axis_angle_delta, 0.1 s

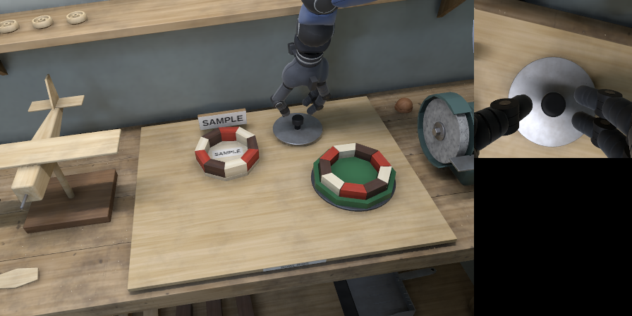R 825 -200 107, 28 -1 -96, -2 -100 1, 43, tips 0 -33 177, 15 32 178, -15 32 178. Base. Camera 60 167 737, 70 -17 -69, -31 -95 -8

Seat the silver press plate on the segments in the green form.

position: -0.1 0.0 -1.3; rotation: -0.26 0.71 0.65 0.8; gripper: 3.7; thumb: 0.0 0.4 -0.1; index: 0.0 -0.3 -0.1; middle: 0.0 -0.3 -0.1
base: 0.0 0.0 0.0
